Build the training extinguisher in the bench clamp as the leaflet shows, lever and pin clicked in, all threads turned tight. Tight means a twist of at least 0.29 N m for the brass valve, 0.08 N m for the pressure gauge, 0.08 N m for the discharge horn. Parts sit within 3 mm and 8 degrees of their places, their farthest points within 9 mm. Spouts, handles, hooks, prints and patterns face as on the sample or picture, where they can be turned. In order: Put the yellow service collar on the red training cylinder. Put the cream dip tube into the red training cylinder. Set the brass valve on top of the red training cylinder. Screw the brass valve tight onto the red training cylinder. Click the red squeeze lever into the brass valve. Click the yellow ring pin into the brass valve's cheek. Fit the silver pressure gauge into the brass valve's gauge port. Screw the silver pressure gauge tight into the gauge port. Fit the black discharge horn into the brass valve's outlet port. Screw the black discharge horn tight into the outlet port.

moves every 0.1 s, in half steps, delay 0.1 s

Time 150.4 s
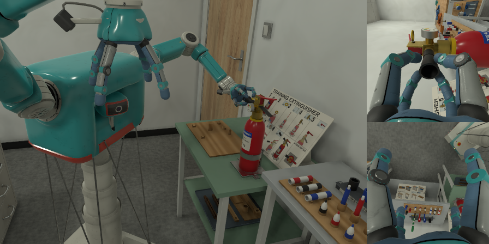C525 R479539363499600500540500592126t500427623i572500623m500572623r428500623e415519363 L576598520529500404414543474032t500522623i522500623m500477623r477500623e511556604

L498498500467500604500t500502501i501500500m500499501r499500500e506490492
L498496500467500604500
L500496500467500604500i501500500
L500498502469500598500
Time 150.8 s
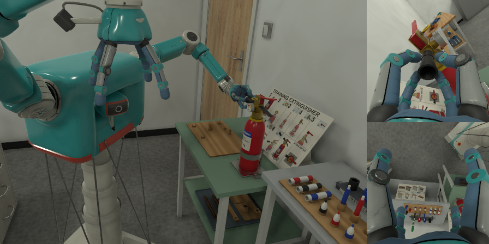C525 R479539363499600500540500592126t500427623i572500623m500572623r428500623e415519363 L576598520529500404410465473034t500524623i523500623m500476623r476500623e512554603

L498498502481500561500
L498496500493500522500
hold
hold
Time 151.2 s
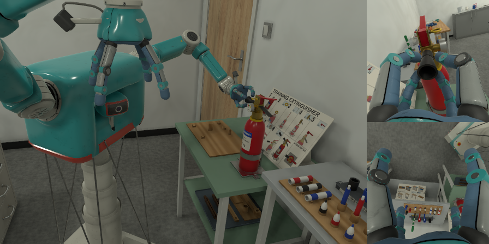C525 R479539363499600500540500592126t500427623i572500623m500572623r428500623e415519363 L576598520529500404418447476034t500524623i523500623m500476623r476500623e512554603

Lt500495500i496500500m500505500r505500500
L498498502502500496500t500494500i495500500m500506500
L498498502503500490500t500494500m500506500r506500500
L498498500507500480500t500494500i495500500m500501500r506500500
L498496500515500447500t500494500i495500500m500501499r501500500
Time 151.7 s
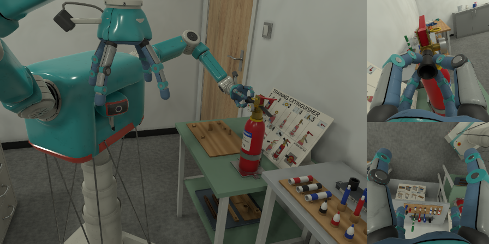C525 R479539363499600500540500592126t500427623i572500623m500572623r428500623e415519363 L576598520529500404416452475025t500518624i519500623m500480624r480500624e512554603

L500496500526500415500t500498499i498500499m500505498r503500499e498502502
L500496500531500400500t500494497i491500496m500514495r511500495
L500496500531500398500t500489494i485500492m500520491r519500491
L500496500531500398500t500487493i484500492m500520491r520500490
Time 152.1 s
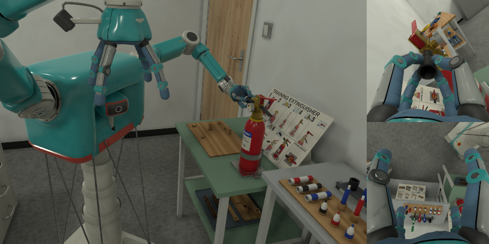C525 R479539363499600500540500592126t500427623i572500623m500572623r428500623e415519363 L576598520529500404405514471023t500517624i517500623m500481624r481500624e511555604

L498496502533500396500i484500492
L498494502533500396500t500486492i484500491m500519490r520500489
L498494502531500396500i483500490m500521489r521500488e498502502
L498494502531500396500
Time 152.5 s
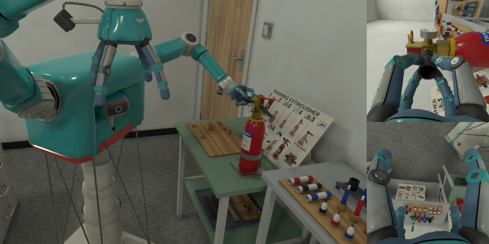C525 R479539363499600500540500592126t500427623i572500623m500572623r428500623e415519363 L576598520529500404444581483021t500517623i517500622m500482623r482500623e510557605

L498494502531500396500m500520489
L498494502531500398500
L498492502533500398500
L498492502533500396500
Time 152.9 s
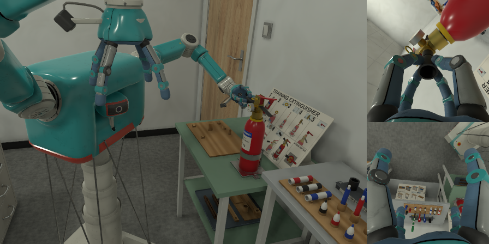C525 R479539363499600500540500592126t500427623i572500623m500572623r428500623e415519363 L576598520530500405515599505021t500517623i517500622m500482623r482500623e510558606

L496492502533502396500
L496492502531502396500e498502502
L496492502531500396500
L496494502531500396500
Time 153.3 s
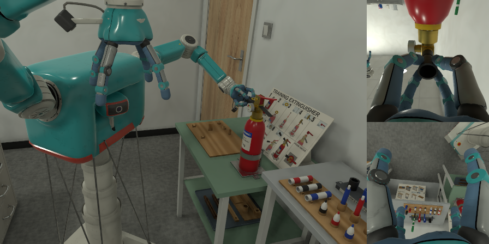C525 R479539363499600500540500592126t500427623i572500623m500572623r428500623e415519363 L576598520530500405583549526021t500517623i517500622m500482623r483500623e509560606

L496494502531500396500
L496494502533500398500
L496494500533500398500
L494494500533502396500
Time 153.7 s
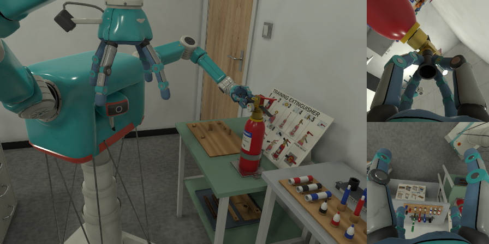C525 R479539363499600500540500592126t500427623i572500623m500572623r428500623e415519363 L576598520530500405594482530021t500516623i518500622m500482623r483500623e509562607

L494494502531502396500i482501491m499520490r519501490e498502502
L496494502531502398500
L496496500531500398500
L494496500531500396500
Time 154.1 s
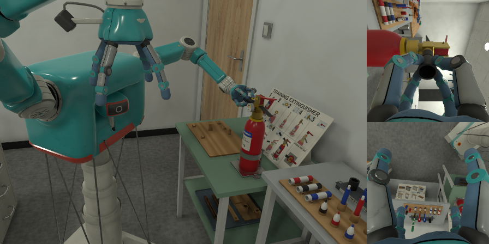C525 R479539363499600500540500592126t500427623i572500623m500572623r428500623e415519363 L576598520529500404553417516021t500516623i517500622m500482623r483500623e508563608

L494496502533500396500
L496496500533502396500
L496496500529502404500
L496496502519500439500
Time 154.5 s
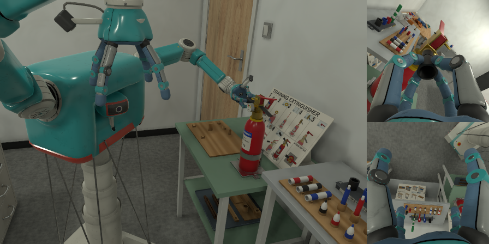C525 R479539363499600500540500592126t500427623i572500623m500572623r428500623e415519363 L576598520529500404480402494022t500516623i517500622m500481624r482500623e508565609

hold
hold
hold
L498500502500500498500t500494497i490500496m500512495r510500496e502496498
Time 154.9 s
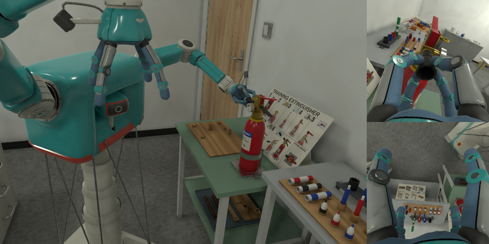C525 R479539363499600500540500592126t500427623i572500623m500572623r428500623e415519363 L576597519529500404464407489022t500515622i517500622m500480624r483500623e507565609

Lt500499500i499500500m500501500r501500500e502496498
Lt500501500i501500500m500499500r498500500
L498500504t500503500i502500500m500498500r497500500
L497498512t500504499i503500499m500497499r497500499
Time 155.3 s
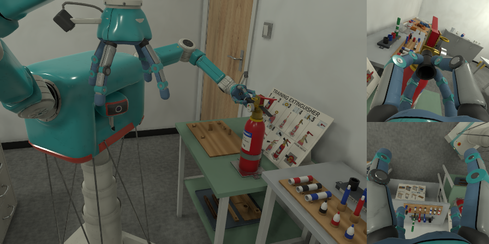C525 R479539363499600500540500592126t500427623i572500623m500572623r428500623e415519363 L576598520529500404463408489025t500517623i519500623m500478625r481500624e507565609

L493498522t500509499i508500499m500493499r492500499
L486498541t500518500i516500500m500486499r484500500
L479496557r483500500
L477496565r489500500
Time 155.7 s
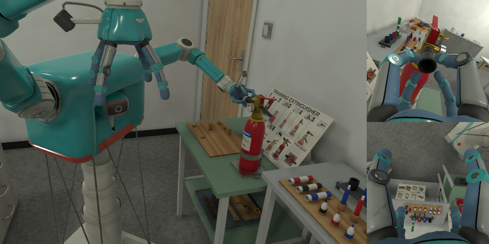C525 R479539363499600500540500592126t500427623i572500623m500572623r428500623e415519363 L574598526530500404463408489047t500530623i529500623m500469624r471500623e503562612

L479496563r495500500
L484496547
L489498529
L495498514
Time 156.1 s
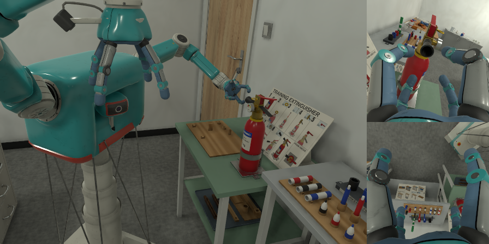C525 R479539363499600500540500592126t500427623i572500623m500572623r428500623e415519363 L570598538529500404463408489060t500536623i536500623m500463623r463500623e498559615

hold
hold
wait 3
L500498498
hold
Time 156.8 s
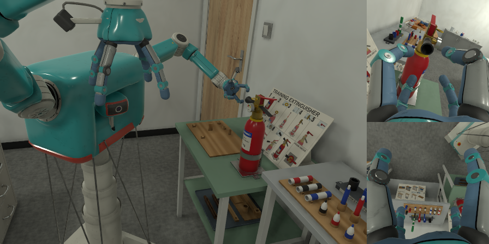C525 R479539363499600500540500592126t500427623i572500623m500572623r428500623e415519363 L570598539529500404463408489060t500536623i536500623m500463623r463500623e498559615

hold
hold
hold
hold
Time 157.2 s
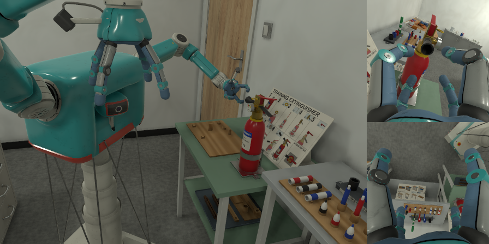C525 R479539363499600500540500592126t500427623i572500623m500572623r428500623e415519363 L570598539529500404463408489060t500536623i536500623m500463623r463500623e498559615

hold
hold
hold
hold
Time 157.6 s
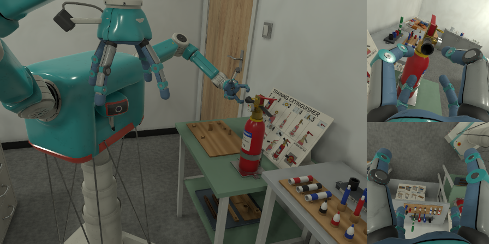C525 R479539363499600500540500592126t500427623i572500623m500572623r428500623e415519363 L570598539529500404463408489060t500536623i536500623m500463623r463500623e498559615

done
